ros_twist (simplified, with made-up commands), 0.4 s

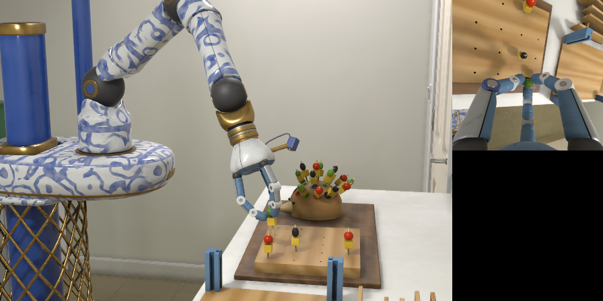R 561 -376 110, 38 -28 -88, -32 -94 16, 13, tips 0 -14 146, 13 8 145, -12 7 145. Base. Camera 765 -1654 503, -22 95 -20, 98 22 -1

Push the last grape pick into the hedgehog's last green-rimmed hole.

twist: {linear: {x: -0.002, y: 0.036, z: 0.057}, angular: {x: 0.07, y: -0.11, z: -0.04}}
gripper: {position: 0.000}
thumb: {thumb_x: 0.000, thumb_y: 0.000, thumb_z: 0.000}
index: {index_x: 0.000, index_y: 0.000, index_z: 0.000}
middle: {middle_x: 0.000, middle_y: 0.000, middle_z: 0.000}
cmd_vel: {linear: {x: 0.000, y: 0.000}, angular: {z: 0.000}}
